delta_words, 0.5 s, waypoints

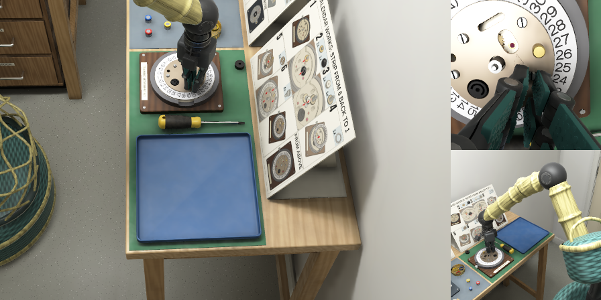R 14 1341 1034, -2 100 -2, 92 1 -38, 8. Camera 1396, 6 85 53, 100 -7 0

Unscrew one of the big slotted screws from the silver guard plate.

R right 18 away 4 tipaway 1 ccw 62 close 8
